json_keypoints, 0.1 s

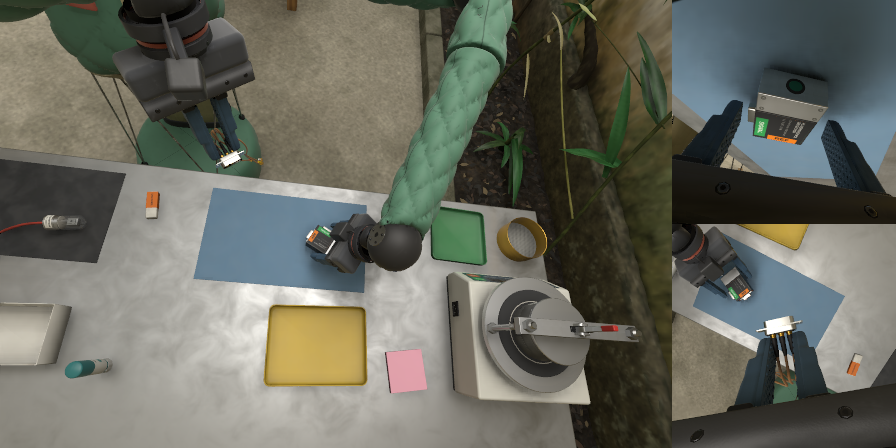R 618 299 342, 24 15 -96, 53 -85 0, 17. L 654 465 30, -29 -41 -86, 82 -58 0, 72. Camera 852 374 693, -33 16 -93, 7 99 14
{"right": {"points": [589.8, 281.5, 457.4, 608.5, 314.9, 342.2, 627.9, 283.5, 342.1]}, "left": {"points": [689.2, 514.5, 133.3, 691.7, 438.5, 29.7, 616.7, 491.5, 29.7]}}

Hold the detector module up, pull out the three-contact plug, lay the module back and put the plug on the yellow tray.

{"right": {"points": [591.9, 282.5, 455.6, 615.0, 308.8, 340.4, 625.5, 291.7, 340.4]}, "left": {"points": [688.9, 515.2, 134.9, 691.6, 439.2, 31.3, 616.6, 492.2, 31.2]}}
